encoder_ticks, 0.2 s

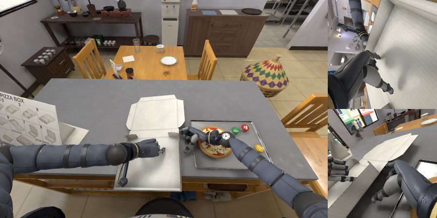R joints 16 38 -43 87 108 -39 -12, 447 -72 36, -33 79 -53, 92 38 0, 72, tips 15 -12 123, 15 106 124, 7 44 74, -10 40 66, -22 39 60. L joints 45 50 -93 124 9 -37 3, 389 71 55, 53 1 -85, -5 100 -2, 72, tips 15 12 123, 15 -105 123, 6 -43 74, -10 -40 66, -21 -39 59. Torso joints 833. Base. Camera 127 3 680, 64 2 -77, 4 -100 0
2229,2478,1555,3034,3273,1609,1908,72,15,-12,123,15,106,124,7,44,74,-10,40,66,-22,39,60,2557,2619,990,3457,2151,1626,2078,72,15,12,123,15,-105,123,6,-43,74,-10,-40,66,-21,-39,59,833,0,0,2048

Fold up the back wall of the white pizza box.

2230,2478,1554,3035,3272,1610,1909,71,15,-12,123,15,106,124,7,44,74,-10,40,66,-21,39,60,2551,2617,992,3451,2146,1629,2080,71,16,12,123,15,-105,123,6,-43,74,-10,-40,66,-21,-39,59,833,0,0,2048
